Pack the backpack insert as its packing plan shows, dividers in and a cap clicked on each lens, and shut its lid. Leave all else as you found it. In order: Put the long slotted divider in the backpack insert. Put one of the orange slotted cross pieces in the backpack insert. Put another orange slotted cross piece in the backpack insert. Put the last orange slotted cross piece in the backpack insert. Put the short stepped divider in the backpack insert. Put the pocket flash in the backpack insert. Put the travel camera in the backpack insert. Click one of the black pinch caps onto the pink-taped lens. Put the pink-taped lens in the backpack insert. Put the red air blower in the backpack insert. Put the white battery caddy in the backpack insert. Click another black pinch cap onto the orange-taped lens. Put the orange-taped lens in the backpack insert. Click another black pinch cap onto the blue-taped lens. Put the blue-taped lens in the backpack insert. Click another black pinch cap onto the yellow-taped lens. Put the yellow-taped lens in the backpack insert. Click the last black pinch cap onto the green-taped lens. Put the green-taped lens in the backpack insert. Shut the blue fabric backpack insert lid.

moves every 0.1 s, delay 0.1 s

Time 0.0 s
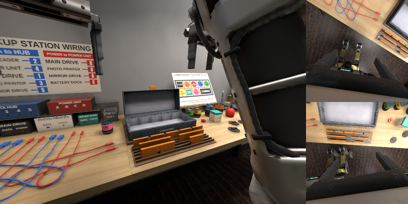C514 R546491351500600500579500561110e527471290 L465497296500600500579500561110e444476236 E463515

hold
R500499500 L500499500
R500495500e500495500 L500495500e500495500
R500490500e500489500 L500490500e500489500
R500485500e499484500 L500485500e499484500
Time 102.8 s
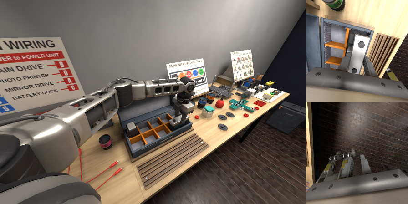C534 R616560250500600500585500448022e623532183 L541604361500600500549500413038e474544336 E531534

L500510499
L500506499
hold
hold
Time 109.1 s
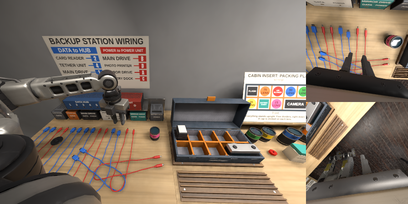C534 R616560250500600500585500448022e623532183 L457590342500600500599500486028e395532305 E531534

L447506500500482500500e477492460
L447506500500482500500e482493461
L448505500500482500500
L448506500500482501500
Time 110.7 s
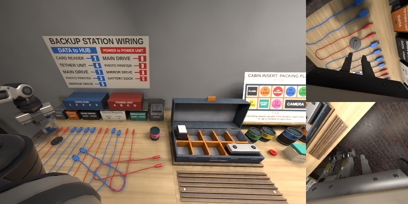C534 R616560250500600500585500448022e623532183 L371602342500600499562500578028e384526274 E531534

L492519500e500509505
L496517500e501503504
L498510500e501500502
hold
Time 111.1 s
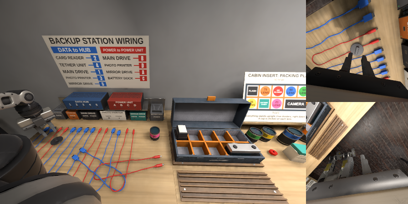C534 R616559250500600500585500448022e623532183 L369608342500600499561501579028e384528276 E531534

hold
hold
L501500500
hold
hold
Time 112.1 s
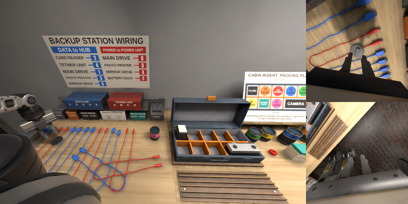C534 R616560250500600500585500448022e623532183 L369615342500600499561501579028e384529279 E531534

L500518500
L501513500
L500506500
hold
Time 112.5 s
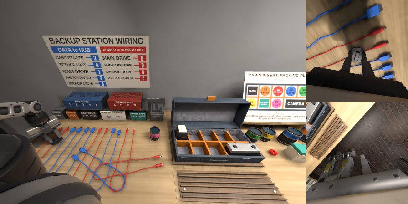C534 R616560250500600500585500448022e623532183 L369622342500600499561501579028e385531281 E531534

L500500499
L500500499500500500472
hold
L500500500
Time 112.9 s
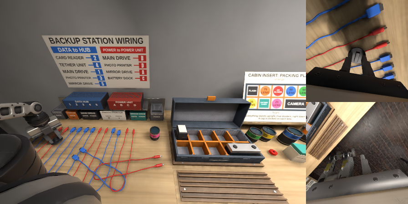C534 R616560250500600500585500448022e623532183 L369622342500600499561501579017e385531281 E531534

hold
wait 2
L500490500
L500478500
L500465500
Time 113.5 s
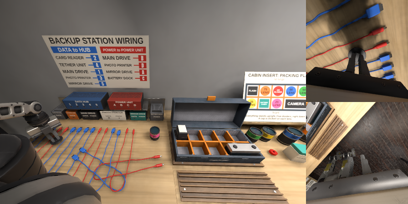C534 R616560250500600500585500448022e623532183 L369619342500600499561501579011e385529279 E531534

L502456500
L511454500500501500500e498491482
L523459501e498495486
L537474502
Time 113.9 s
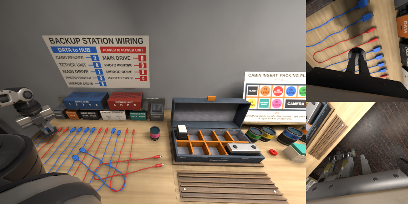C534 R616560250500600500585500448022e623532183 L371603342500600500561500579011e384526274 E531534

L548490503
L553498503
L554500503500501499500
L554501503
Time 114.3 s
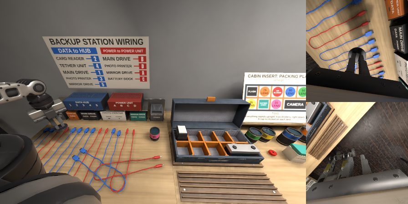C534 R616561250500600500585500448022e623532183 L393597343499600500561501579011e384525274 E531534

L554501503500501499500
L554501503
L553501503500501500500e505509524
L553501503
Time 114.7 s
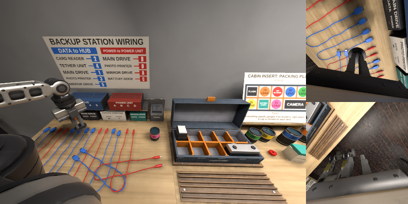C534 R616561250500600500585500448022e623532183 L417597344500600500563500578011e386527283 E531534

L553501503
L553501503
L554501503500501499500
L554501502
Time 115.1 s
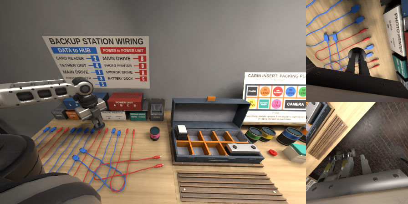C534 R616560250500600500585500448022e623532183 L440597346499600500563500578011e391531298 E531534

L553500503500501500500
L553501503
L553501503
L553501503500501499500
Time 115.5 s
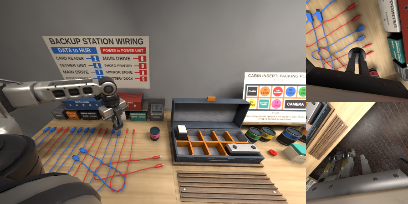C534 R616560250500600500585500448022e623532183 L461597347499600500564501577011e399535311 E531534

L553500503
L553500503e541506531
L553501503500501500500
L550501503
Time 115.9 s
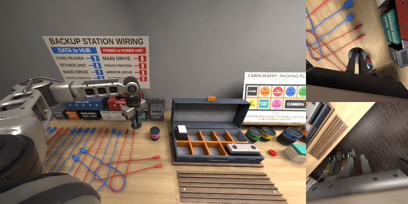C534 R616560250500600500585500448022e623532183 L485598348500600500565501576011e416539326 E531534

L545501502
L532504501
L519507501
L508505500
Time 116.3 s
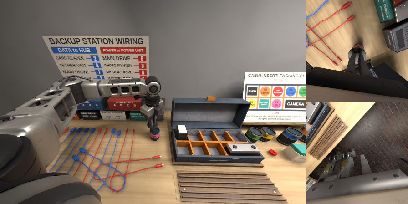C534 R616560250500600500585500448022e623532183 L503598349499600500565501576011e433542334 E531534

L502502500
hold
L500500500
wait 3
L500507499
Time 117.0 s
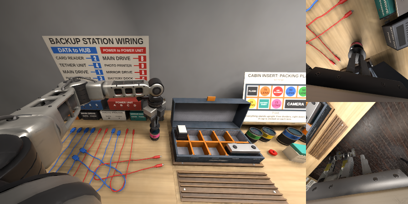C534 R616560250500600500585500448022e623532183 L506600349500600500565500576011e435543334 E531534

L500513498
L501515499
L501512500
L500509500
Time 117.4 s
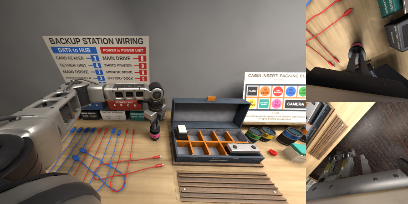C534 R616560250500600500585500448022e623532183 L506605349500600500565500576011e436545334 E531534

L500506500
L500505500
L500505500
L500505500
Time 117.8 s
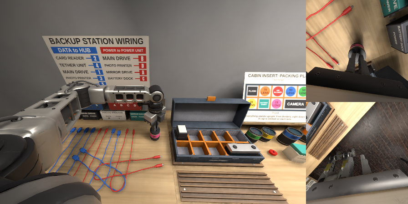C534 R616560250500600500585500448022e623532183 L506608349500600500565500576011e436546334 E531534

L500506500
hold
hold
L500503500
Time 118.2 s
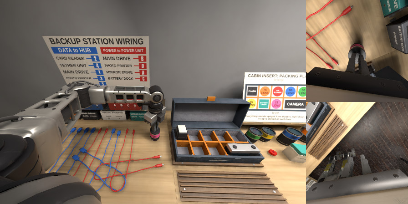C533 R616560250500600500585500448022e623532183 L506608349500600500565500576011e436546334 E531534

L500501500
L500500500
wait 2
L500500500500500500540
L500500500500500500540
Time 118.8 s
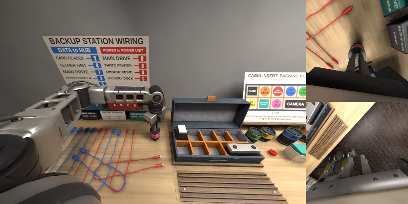C534 R616560250500600500585500448022e623532183 L506608349500600500565500576019e436546334 E531534

L500500500500500500540
L500500500500500500522
hold
hold
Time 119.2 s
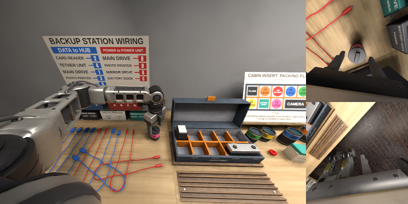C534 R616560250500600500585500448022e623532183 L506608349500600500565500576071e436546334 E531534

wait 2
L500504500
L500508500
L500510500
L500508500
L500505500
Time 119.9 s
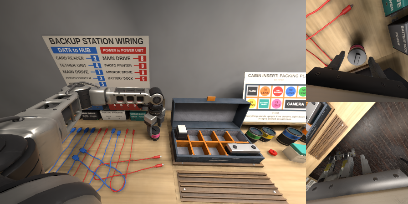C534 R616560250500600500585500448022e623532183 L506611349500600500565500576071e436547334 E531534

hold
hold
L500500500500500500460
L500500500500500500460
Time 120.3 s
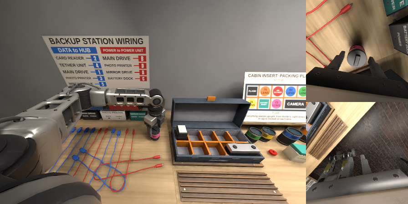C534 R616560250500600500585500448022e623532183 L506612349500600500565500576071e436548334 E531534

L500500500500500500460
L500500500500500500490
L500500500500500500490
L500500500500500500490
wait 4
L500490500
L500478500
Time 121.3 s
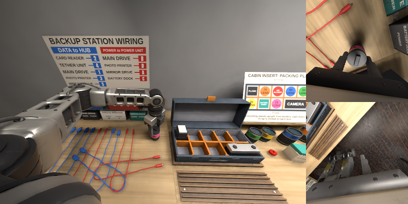C534 R616560250500600500585500448022e623532183 L506612349500600500565501576054e436547334 E531534

L501464500e497484502
L501454500e500480503
L504450499e505479504
L511453496
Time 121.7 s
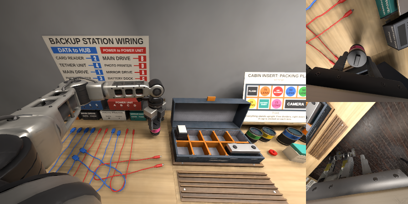C534 R616560250500600500585500448022e623532183 L506598349500600500565500576054e435542335 E531534

L526465491
L539479486
L547490484
L549496483
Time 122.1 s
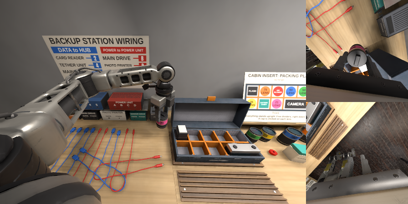C534 R616560250500600500585500448022e623532183 L516582345500600500565501576054e446536337 E531534

L549498483
L549499483
L549499483e548494494
Re500499499 L549499482
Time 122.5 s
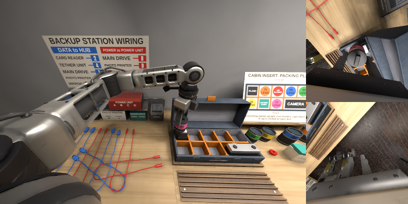C534 R616560250500600500585500448022e623532183 L538581338499600500565501576054e467536338 E531534

L549498482
L549499483
L547502484
L543503485
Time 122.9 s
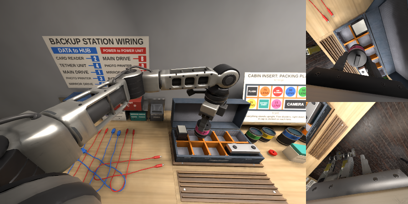C534 R616560250500600500585500448022e623532183 L560582330499600500565501576054e488534332 E531534

L533507488
L523513492
L514519496
L508521498
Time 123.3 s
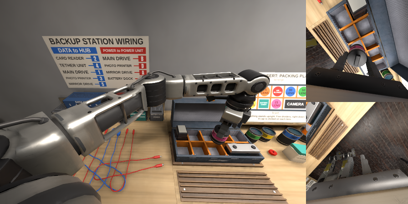C534 R616560250500600500585500448022e623532183 L575585325499600500565501576054e503535323 E531534

L503519499
L501516500
L500510500
hold
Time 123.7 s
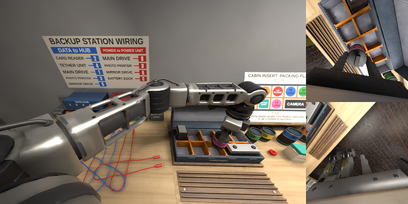C534 R616560250500600500585500448022e623532183 L577594324500600500565500576054e505540321 E531534

hold
hold
hold
L500505499
L499511498
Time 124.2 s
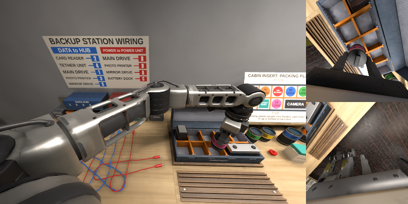C534 R616560250500600500585500448022e623532183 L577595324500600500565500576054e505540321 E531534

L499514498
L500514499
L500516500
L500518500
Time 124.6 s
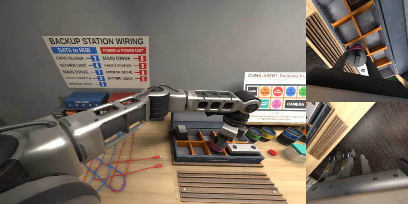C534 R616560250500600500585500448022e623532183 L577601323500600500565500576054e505543320 E531534

L500518500
L500515499
L500511499
L500506500
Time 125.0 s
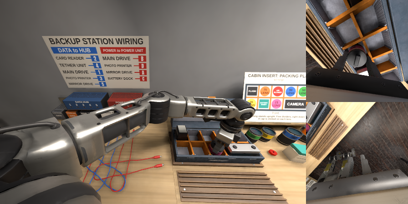C534 R616560250500600500585500448022e623532183 L577609323500600500565500576054e505548319 E531534

hold
hold
hold
L500500500500501500510
L500500500500501500508
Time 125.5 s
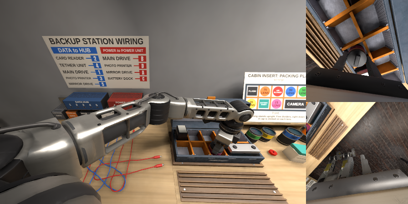C534 R616560250500600500585500448022e623532183 L577610323500600500566500575059e505548319 E531534

L500500500500500500500
hold
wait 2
L500490500
L500478500e499487504
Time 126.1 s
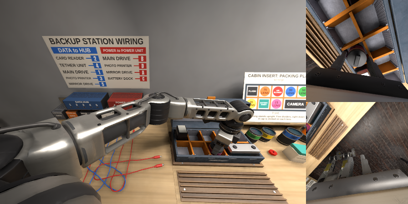C534 R616560250500600500585500448022e623532183 L577610323500600500566500575062e505548319 E531534

L500468500e500481505
L500463500e500480504
L500468500e499483503
L500478500
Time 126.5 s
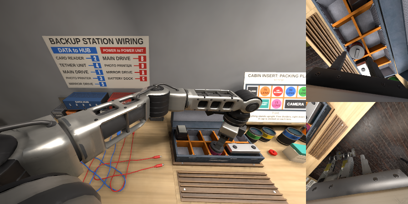C534 R616560250500600500585500448022e623532183 L577595323500600500566500575062e505540321 E531534

L500488500
hold
hold
hold
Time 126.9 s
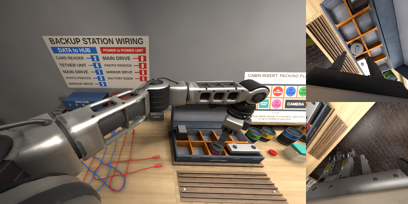C534 R616560250500600500585500448022e623532183 L577591323500600500566500575062e505538321 E531534

B500500498
B500500491
B500500482
B500500473
R500500499 B500500464
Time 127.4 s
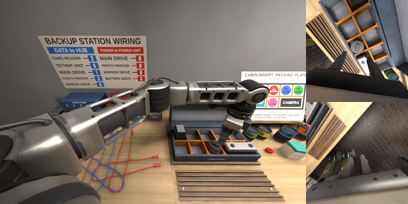C534 R616560250500600500585500448022e623532182 L577591323500600500566500575062e506538321 E531534

R500500499 L501500499 B500500456
B500500449
B500500442
R500500499 B500500435
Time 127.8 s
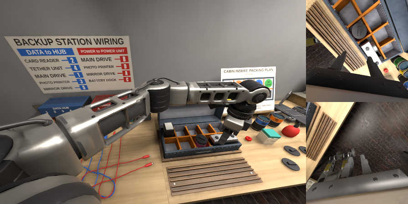C534 R616560249500600500585500448022e622532180 L577591323500600500566500575062e508538321 E531534

B500500430
B500500426
B500500423
B500500421
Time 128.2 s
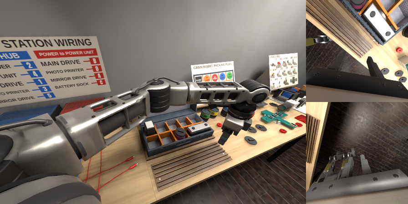C534 R616560249500600500585500448022e623532183 L577591323500600500566500575062e505538321 E531534

B500500420
L500500499 B500500420
B500500421
L500500500 B500500424
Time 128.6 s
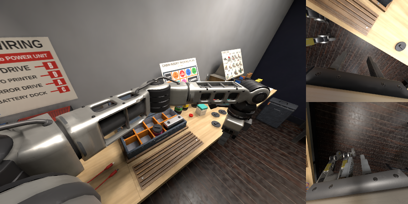C534 R616560249500600500585500448022e623532183 L577591323500600500566500575062e505538321 E531534

B500500427
R500500500 B500500431
B500500437
B500500443
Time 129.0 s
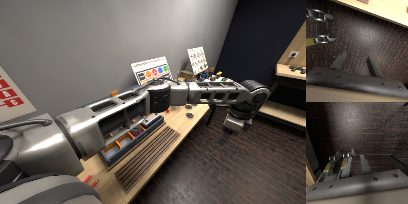C534 R616560249500600500585500448022e623532183 L577591323500600500566500575062e505538321 E531534

B500500450
R500500501 B500500458
B500500466
L499500501 B500500475
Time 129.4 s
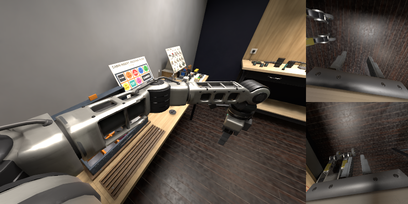C534 R616560249500600500585500448022e623532181 L577591323500600500566500575062e506538321 E531534

B500500484
R499500501 L499500501
B503500499
R500500501 B509500501
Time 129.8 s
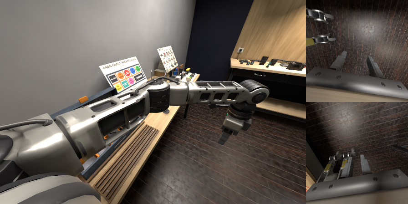C533 R616560250500600500585500448022e623532184 L577591323500600500566500575062e505538322 E531534

R501500501 B517500500
B525500500
B532500500
B538500500
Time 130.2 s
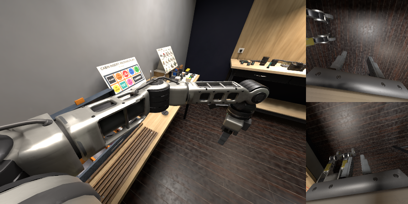C533 R616560250500600500585500448022e623532183 L577591323500600500566500575062e505538321 E531534

B543500499
B549500499
B554500500
B559500500
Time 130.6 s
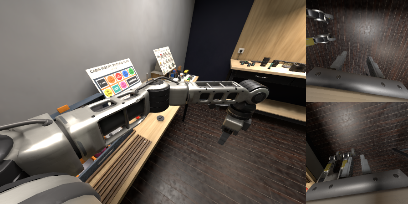C533 R616560250500600500585500448022e625532186 L577591323500600500566500575062e507538324 E531534

B562500500
B565500500
B568500500
B570500500
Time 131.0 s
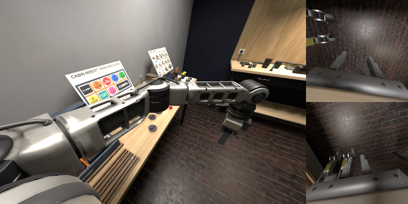C533 R616560250500600500585500448022e625532187 L577591323500600500566500575062e507538325 E531534

B571500500
B571500500
B571500500
B569500500
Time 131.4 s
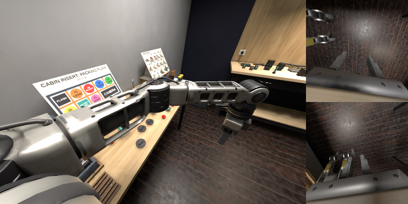C534 R616560250500600500585500448022e625532187 L577591323500600500566500575062e507538325 E531534

B567500500
B565500500
B561500500
B557500500
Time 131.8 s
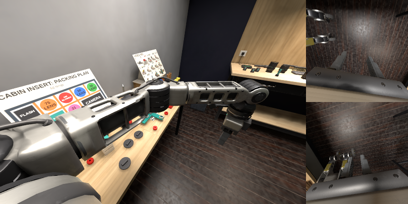C534 R616560250500600500585500448022e625532186 L577591323500600500566500575062e507538324 E531534

B552500500
B547500500
B541500500
B535500500
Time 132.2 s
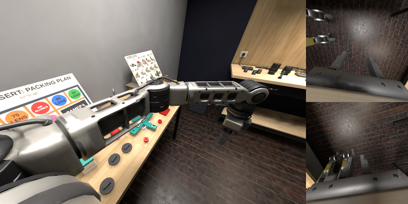C534 R616560250500600500585500448022e624532185 L577591323500600500566500575062e506538323 E531534

B529500500
B522500500
B515500500
B507500500
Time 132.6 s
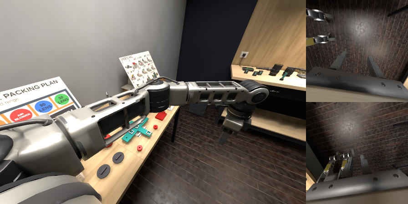C534 R616560250500600500585500448022e623532183 L577591323500600500566500575062e505538321 E531534

B502500502
B499500509
B499500519
B500500528
